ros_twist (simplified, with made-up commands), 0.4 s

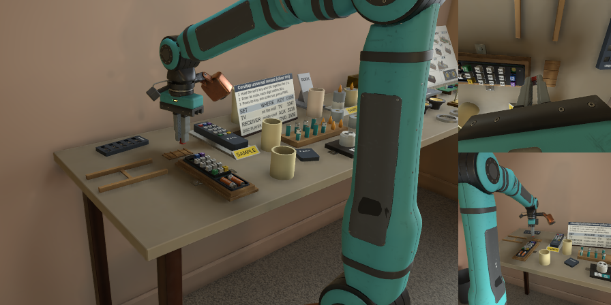R 569 247 72, 0 0 -100, 81 59 0, 10. Camera -440 479 470, 86 -31 -39, -33 -94 3

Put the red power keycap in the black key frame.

twist: {linear: {x: -0.069, y: -0.021, z: -0.045}, angular: {x: 0.00, y: 0.02, z: -0.41}}
gripper: {position: 0.008}
